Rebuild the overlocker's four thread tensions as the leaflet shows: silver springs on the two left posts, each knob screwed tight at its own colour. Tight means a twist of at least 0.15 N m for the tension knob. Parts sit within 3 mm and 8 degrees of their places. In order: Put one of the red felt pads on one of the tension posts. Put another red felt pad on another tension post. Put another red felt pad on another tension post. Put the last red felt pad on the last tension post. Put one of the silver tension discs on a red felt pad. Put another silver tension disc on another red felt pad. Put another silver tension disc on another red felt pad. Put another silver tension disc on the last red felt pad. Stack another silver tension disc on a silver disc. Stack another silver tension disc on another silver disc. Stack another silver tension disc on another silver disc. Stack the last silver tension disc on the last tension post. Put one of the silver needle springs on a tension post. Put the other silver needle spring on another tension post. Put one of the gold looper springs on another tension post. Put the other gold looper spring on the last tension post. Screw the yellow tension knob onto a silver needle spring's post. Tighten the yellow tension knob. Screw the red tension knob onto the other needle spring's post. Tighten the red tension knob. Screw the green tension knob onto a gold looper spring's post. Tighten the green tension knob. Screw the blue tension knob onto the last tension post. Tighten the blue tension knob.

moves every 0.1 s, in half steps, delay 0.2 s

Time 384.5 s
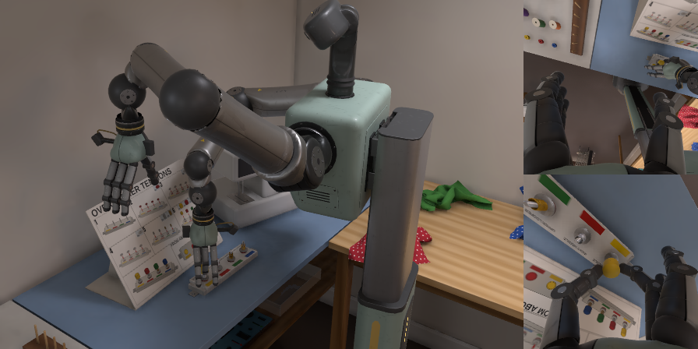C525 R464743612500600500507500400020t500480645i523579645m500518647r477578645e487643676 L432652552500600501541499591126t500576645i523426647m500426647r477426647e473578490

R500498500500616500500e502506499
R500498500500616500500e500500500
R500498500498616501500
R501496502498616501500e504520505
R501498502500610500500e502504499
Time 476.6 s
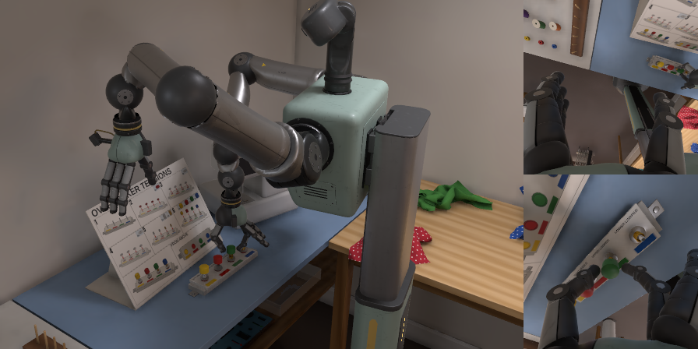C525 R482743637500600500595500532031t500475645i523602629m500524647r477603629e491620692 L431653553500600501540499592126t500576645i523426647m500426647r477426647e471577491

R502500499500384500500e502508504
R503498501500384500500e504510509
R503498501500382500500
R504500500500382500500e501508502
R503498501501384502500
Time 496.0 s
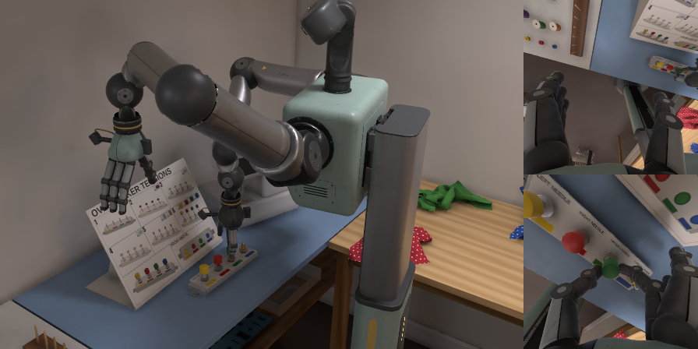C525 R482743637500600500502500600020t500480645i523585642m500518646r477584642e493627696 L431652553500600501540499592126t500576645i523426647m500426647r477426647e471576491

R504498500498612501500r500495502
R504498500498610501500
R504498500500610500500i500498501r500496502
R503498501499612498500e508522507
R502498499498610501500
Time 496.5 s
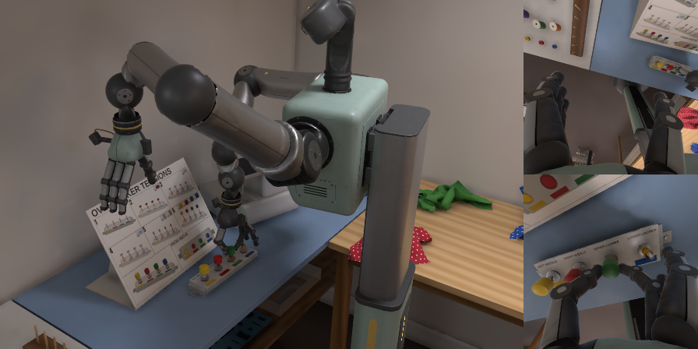C525 R482743637500600500583500556020t500480645i523579645m500518646r477579644e495633699 L431652553500600501540499592126t500576645i523426647m500426647r477426647e471576490

R504498498498610501500
R504498498500610500500
R502498499500610500500
R502498499500610500500e507518506
R502498499498612501500e499496498
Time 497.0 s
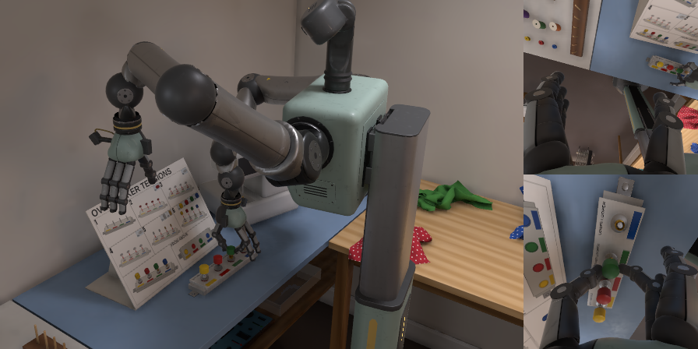C525 R482743637500600500590500456020t500480645i523578645m500518646r477577645e498640701 L431652553500600501540499592126t500576645i523426647m500426647r477426647e471576490

R503498501500600500500e495486498
R503498501500580500500
R503498501500566500500
R504498500500562500500
R504498500500560500500e496490495
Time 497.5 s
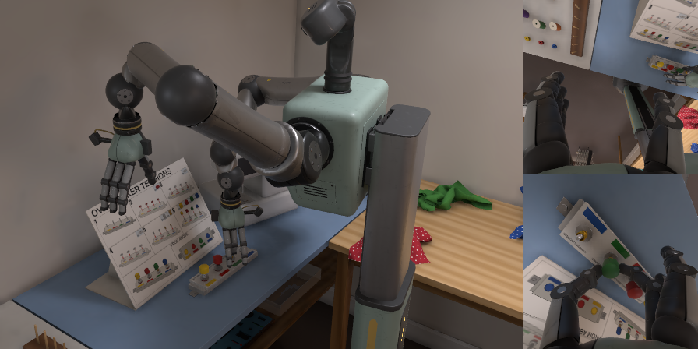C525 R482743637500600500522500402020t500480645i523578645m500518646r477577645e498641701 L431653553500600501540499592126t500576645i523426647m500426647r477426647e471576490

R504498500500560500500e493484494
R504498500501552502500
R504498500500536500500
R504498498500524500500
R503498501501492502500
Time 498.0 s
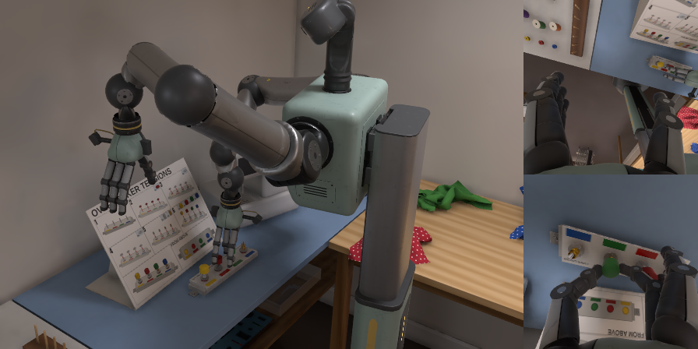C525 R482743637500600501470501405020t500480645i523578645m500518646r477580644e498641701 L431653553500600501540499592126t500576645i523426647m500426647r477426647e471576490

hold
R504498500500494500500
hold
hold
Rt500514495m500479492r500499500
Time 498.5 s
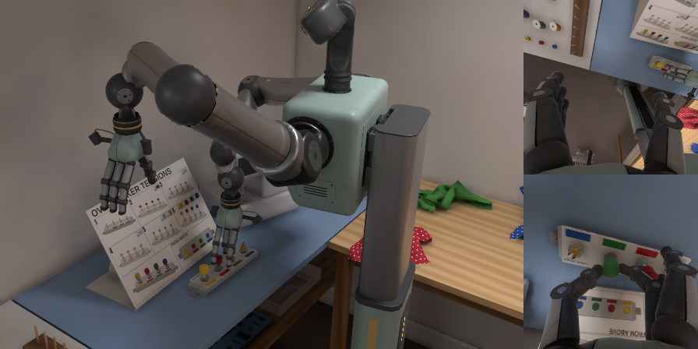C525 R482743638499600501471500404019t500480645i523578645m500517646r477580644e498641701 L431652553500600501540499592126t500576645i523426647m500426647r477426647e471576490

Rt500502499m500496499r500499500
Rt500499500m500501500r500500501
Rr500500501
Rt500499500
Rm500500499r500501499
Rt500496500m500503500
Rt500493500i500511494m500507500r500507496
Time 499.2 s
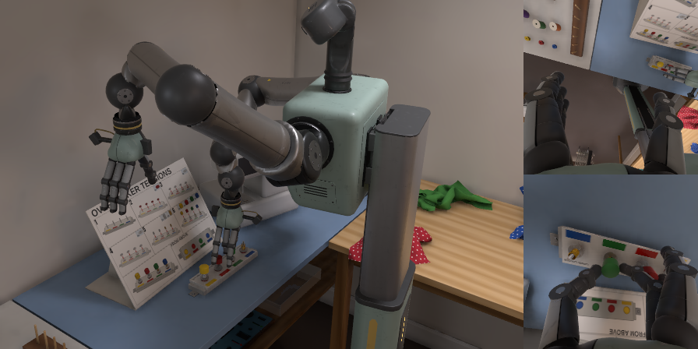C525 R482743637499600501471500404025t500477645i523578645m500520646r477581644e498641701 L431652553500600501540499592126t500576645i523426647m500426647r477426647e471576490

Ri500514492m500507500r500513492
Rt500497500i500517489m500504500r500514491
Ri500513491r500511492
Ri500510493r500510492
Ri500507495
Ri500505496r500505496
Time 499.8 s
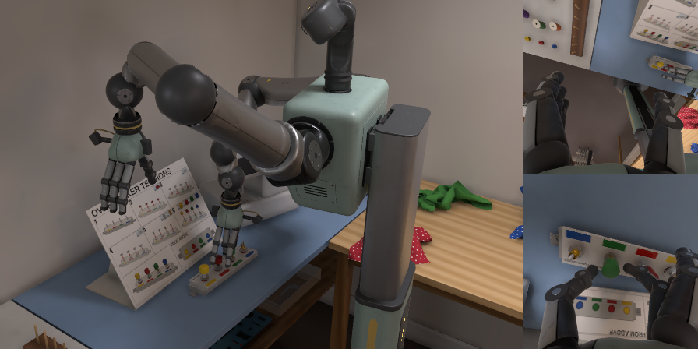C525 R482743637500600501471501404037t500472645i523594635m500526646r477595635e498641701 L431652553500600501540499592126t500576645i523426647m500426647r477426647e471576491

R503490501
R503472503r500501499e498474505
R515458513e500450511
R542454540e524442538
R566460564r500502498e553458564
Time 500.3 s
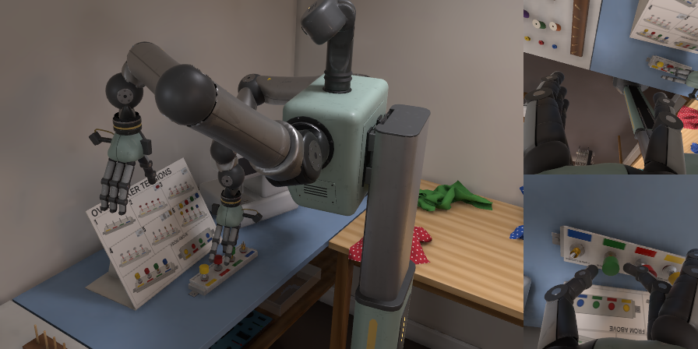C525 R482740638499600501471500404037t500472645i523602629m500526646r477602630e498636702 L431653553500600501540499592126t500576645i523426647m500426647r477426647e471576491

R583480581e576478582
R590494589
R593504590
R589508590
R586512589r500503497
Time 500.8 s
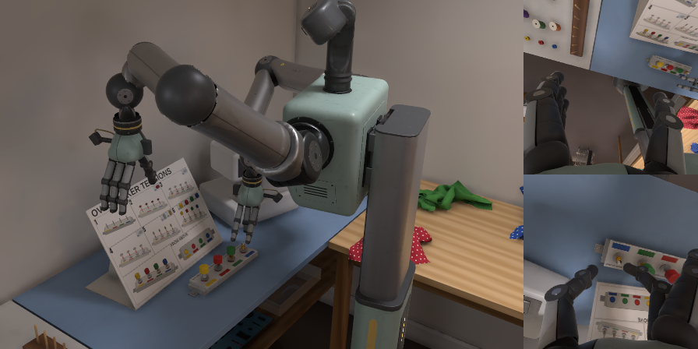C525 R499733655499600500471500404037t500472645i523602629m500526646r477600631e514630719 L431652553500600501540499592126t500576645i523426647m500426647r477426647e471576491

R585512591
R586512593502498499500
R589510590
R595506584
R600502576500500500500
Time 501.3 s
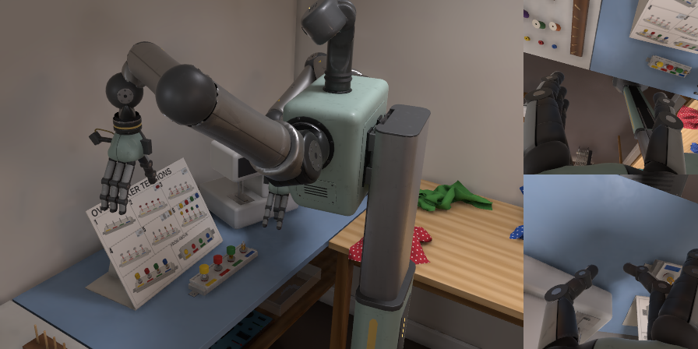C525 R522736680499600500472500404037t500472645i523602629m500526646r477600631e556631736 L431652553500600501540499592126t500576645i523426647m500426647r477426647e471576490

R606500564
R611500557e676488423
R612498555e652476410 L501500497
R610498564e629474402
R595498580502498499500e597484413 Le498498501
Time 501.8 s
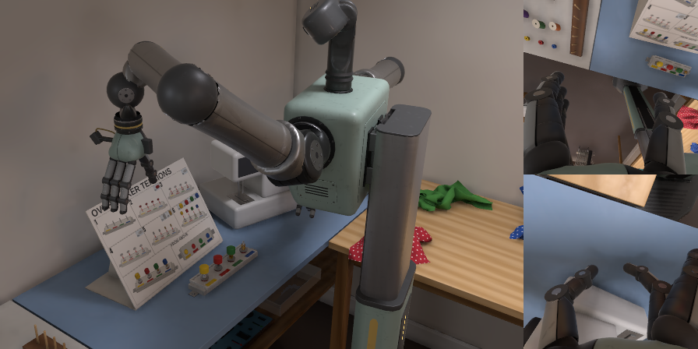C525 R550737699499600499472499404037t500472645i523602629m500526646r477600631e611631725 L431652553500600501540499592126t500576645i523426647m500426647r477426647e471576491

R579498594e562488437
R557500606e523490474
R536502613e498502505
R512498620e476508529
R491498620e455510547
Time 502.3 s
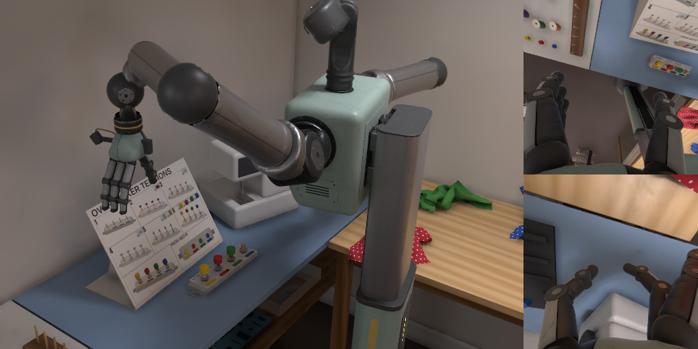C525 R574737726499600500473499404037t500472645i523602629m500526646r477600631e633626706 L431652553500600501540499592126t500576645i523426647m500426647r477426647e470576491

R475498619e441510559
R465498617502500499500e429510562
R462498616e421510564
R460498615
R460498615502500499500
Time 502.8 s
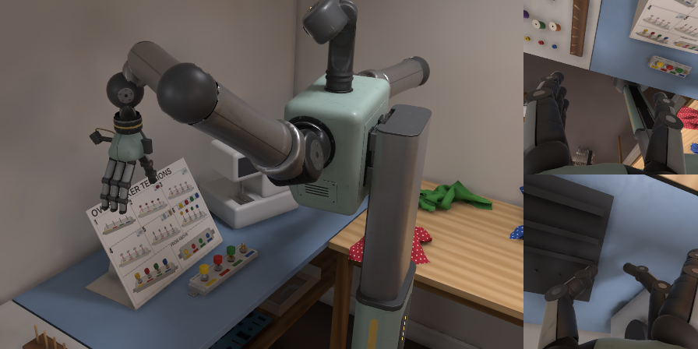C525 R570737756499600499473499404037t500472645i523602629m500526646r477600631e621628718 L431652554500600501540499592126t500576645i523426647m500426647r477426647e470576491

R461498612
R461500612
R466510599
R477530570
R488542541
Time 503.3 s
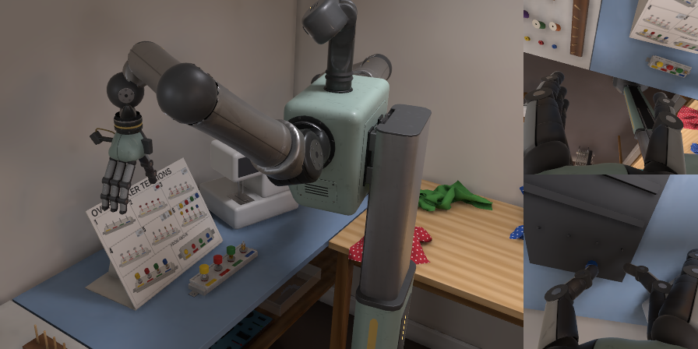C525 R558738791499600499473499404037t500472645i523602629m500526646r477600631e587632734 L431652554500600501540500592126t500576645i523426647m500426647r477426647e471576491

R498538516502498499500
R503524501
hold
hold
hold
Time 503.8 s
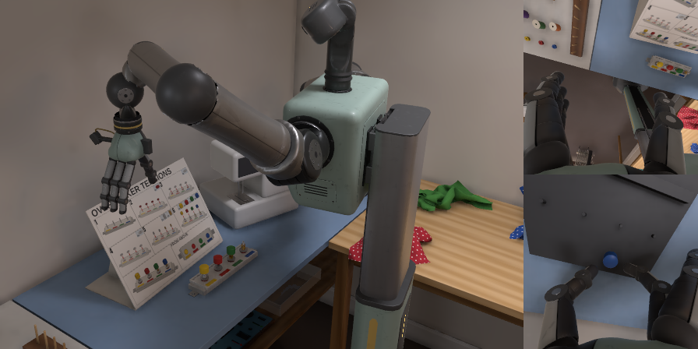C525 R555747799500600499474499403037t500472645i523602629m500526646r477600631e575638736 L431652554500600501540500592126t500576645i523426647m500426647r477426647e471576490

R501498497
hold
hold
hold
R500496496
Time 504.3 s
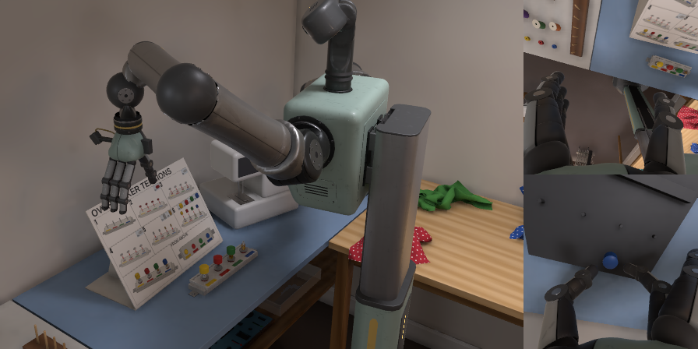C525 R555747799500600500474500403037t500472645i523602629m500526646r477600631e575638736 L431652554500600501540500592126t500576645i523426647m500426647r477426647e471576491

hold
hold
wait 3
R501508497500502500500
R499518498500504500500
R499522498500504500500
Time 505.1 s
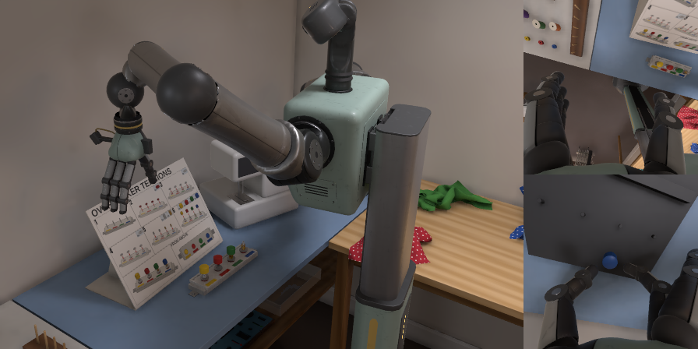C525 R555747799500600500474500404037t500472645i523602629m500526646r477600631e575639736 L431652554500600501540499592126t500576645i523426647m500426647r477426647e471576491

R499520498
R500516496
R501510497
hold
hold
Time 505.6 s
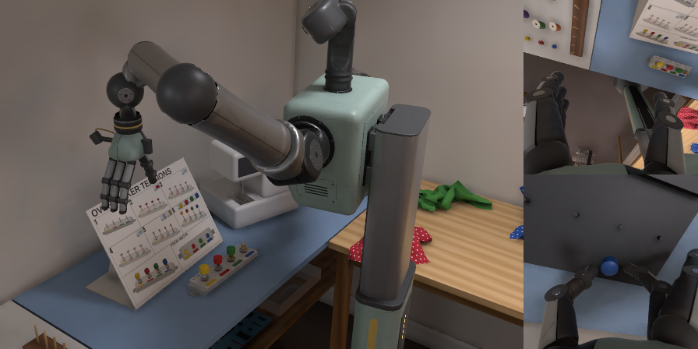C525 R554753799500600499472499404037t500472645i523602629m500526646r477600631e572642736 L431652554500600501540500592126t500576645i523426647m500426647r477426647e471576491

hold
Rt500504500m500497500r500502498
Rt500505500m500495500
Rt500505500
Rt500505500m500495500r500503497
Rt500505500m500495500
Rt500505500
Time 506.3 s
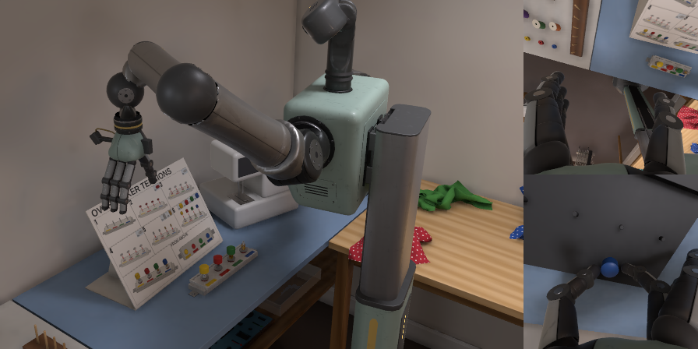C525 R554753799500600499472499404029t500476645i523602629m500523646r477599632e572642735 L431652554500600501540499592126t500576645i523426647m500426647r477426647e471576491

Rt500501500m500499500
Rt500504499i500499501m500494498r500503498
Rt500506497i500495504m500489496r500499500
Rt500508497i500494505m500486495r500496503
R501496497t500508497i500494505m500488496r500494505
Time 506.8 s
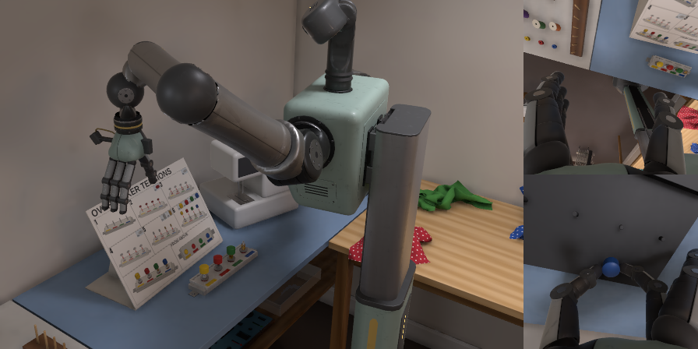C525 R554753799500600499472499404022t500479645i523601630m500519646r477600632e572642735 L431652554500600501540500592126t500576645i523426647m500426647r477426647e471576491

R501492497t500509497i500494505m500487496r500494505
R501480497i500494505m500488496r500493505
R501464497i500493505r500494504
R507442486i500494504r500494504
R514422463500502500500r500494504
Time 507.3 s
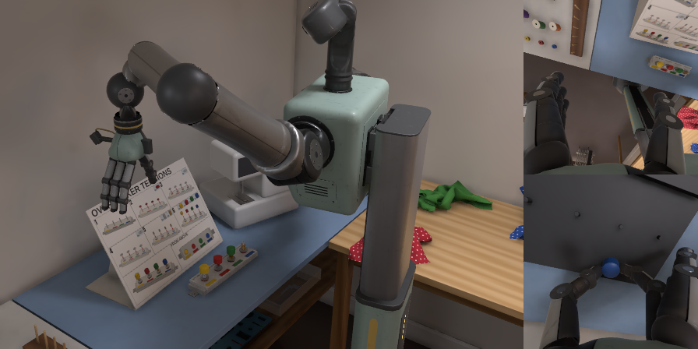C525 R554750799500600499472499404021t500480645i523592638m500519646r477590639e574640736 L431652554500600501540500592126t500576645i523426647m500426647r477426647e471576491

R525430434i500496502
R534464406500500500500
R540488390i500496502r500499500
R542496380i500495502
R542498378e592488452
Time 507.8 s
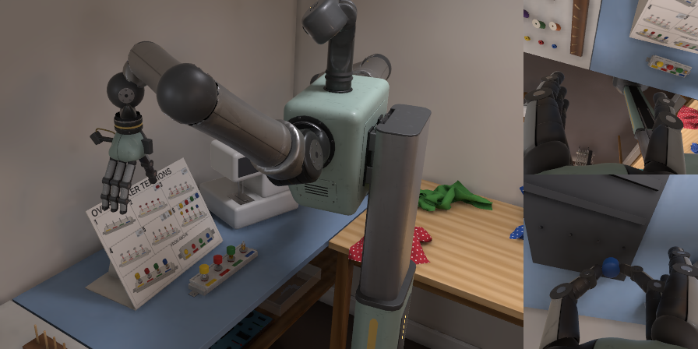C525 R562737779500600500471500404021t500480645i523585642m500519646r477584643e603629729 L431652553500600501540499592126t500576645i523426647m500426647r477426647e471576491

R541500376i500495502r500497501e585492444
R540500379498494501500i500496502r500496502
R539498377498482501500
R529498375498462501500r500496502
R514498375498438501500e542484457
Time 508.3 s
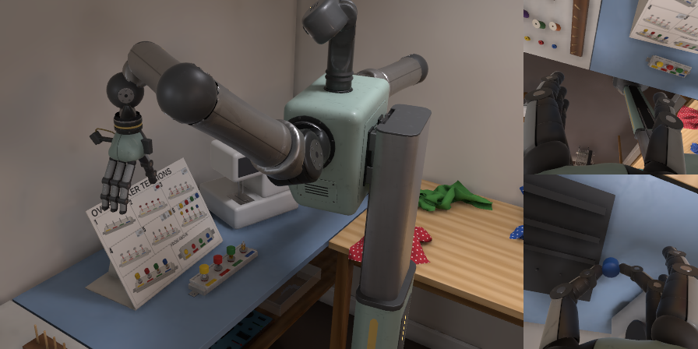C525 R573737746500600500477500403021t500480645i523579645m500519646r477581644e626625714 L431652554500600501540500592126t500576645i523426647m500426647r477426647e470576491

R494498375500422500500e523488474
R470498380500416500500e498494501
R447500388497416499500e472504530
R426500399497414499500e441520559
R408498418500414500500
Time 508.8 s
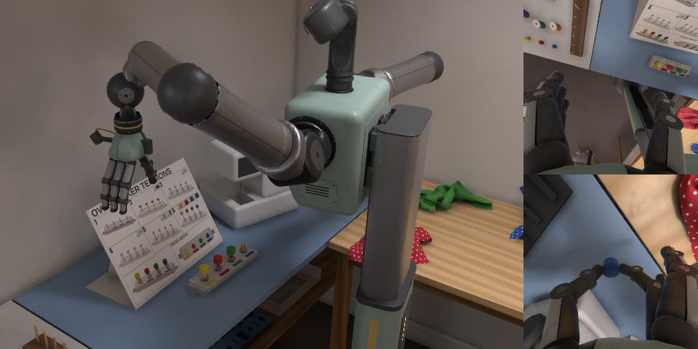C525 R570737716500600500539500408021t500480645i523578645m500519646r477579645e631622709 L431652553500600501540499592126t500576645i523426647m500426647r477426647e470576491

R393500434500414500500
R389500443498416501500
R387498439498416501500
R394496429500414500500
R404496418500414500500e315530533
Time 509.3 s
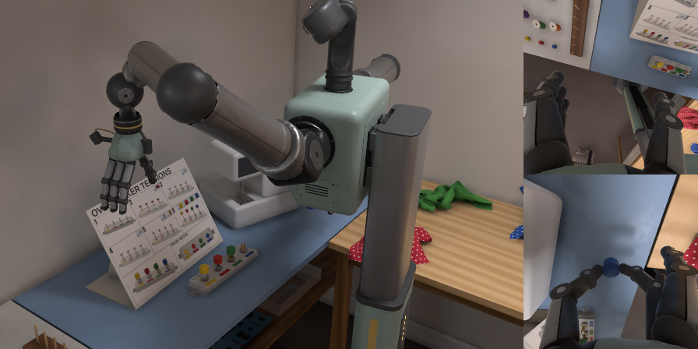C525 R543737697500600500594500465021t500480645i523578645m500519646r477579645e603630729 L431652554500600501540500592126t500576645i523426647m500426647r477426647e470576491

R410494411500416500500e312526510
R413488405501414502500e308514488
R417486404501414502500e312498466
R413486410500416500500e319472448
R414488416500420500500e344470436
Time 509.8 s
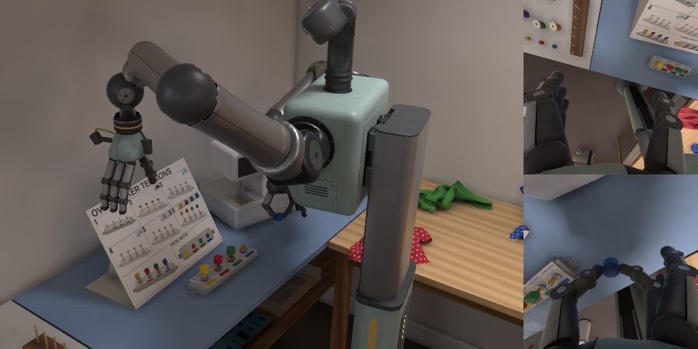C525 R515735671500600500585500553021t500480645i523578645m500519646r477579645e542637733 L431652553500600501540500592126t500576645i523426647m500426647r477426647e471576491

R420492424500426500500e378484434
R431500435498438501500e413496443
R444510448498454501500
R463518466498470501500
R484522485501484502500
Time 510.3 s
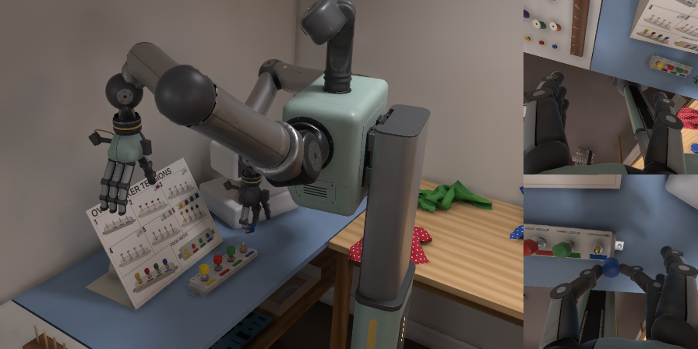C525 R495734653500600500540500592021t500480645i523578645m500519646r477579645e514633719 L431653553500600501540499592126t500576645i523426647m500426647r477426647e471576491

R497518499
hold
R503500501498500501500
hold
hold
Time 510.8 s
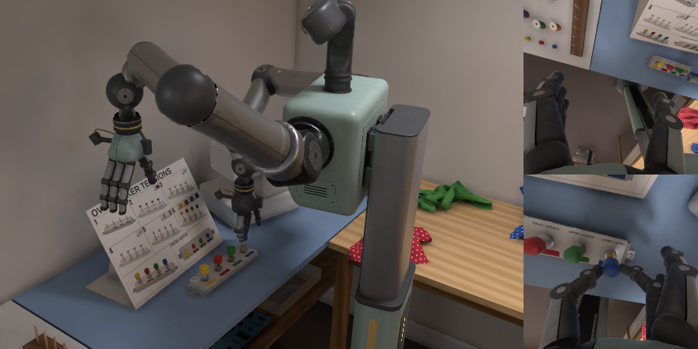C525 R491738650500600501530500595021t500480645i523578645m500519646r477579645e508636713 L431652553500600501540499592126t500576645i523426647m500426647r477426647e471576490

hold
hold
R503500503
hold
hold
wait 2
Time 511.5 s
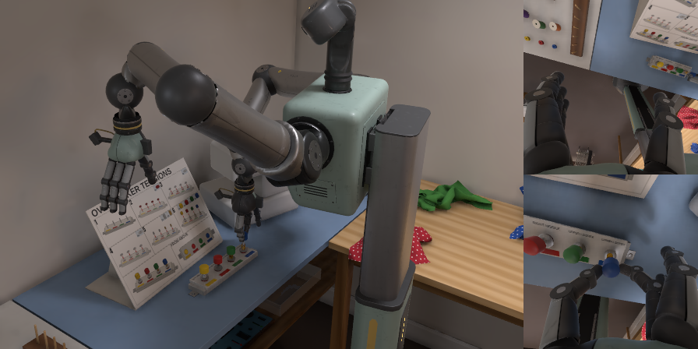C525 R491738650500600500530500595021t500480645i523578645m500519646r477579645e509636714 L431652553500600501540499592126t500576645i523426647m500426647r477426647e471576490

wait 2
R500500500
R499504498
R501506497
R504506500
R503506501
R503506501
